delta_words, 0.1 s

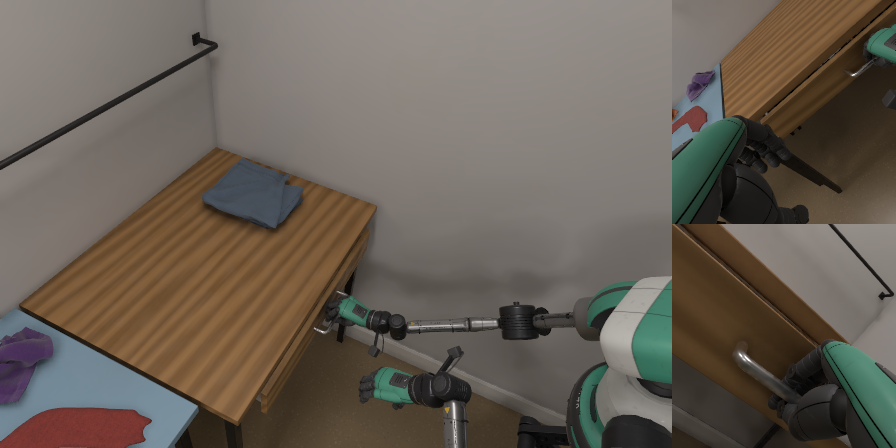R 88 1215 894, -57 76 31, -70 -65 30, 0, tips 14 49 120, 22 46 122, 4 50 123, -12 46 120, -27 52 108. L 201 1024 542, -8 100 5, 86 9 -51, 50, tips 15 -14 125, 21 -79 125, 4 -79 126, -13 -79 122, -27 -82 109. Base. Camera 1952, 6 67 74, 100 -9 0

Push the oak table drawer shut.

R left 8 up 8 away 5 tipaway 0t506522488i498490495m501497498r500501500l500500500 L right 0 open 1t500500500i500500500m500500500r500500500l500500500 B500500500
